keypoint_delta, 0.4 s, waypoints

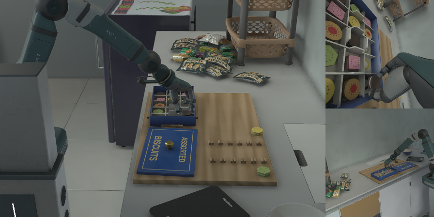R 77 721 1447, 26 93 -27, 73 0 68, 19, tips 15 23 124, 15 69 125, 7 43 70. Base. Camera 783, 0 44 90, 100 1 0

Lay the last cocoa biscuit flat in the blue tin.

R500501500504501504497501498t499501500i500498500m500500501 B500500500
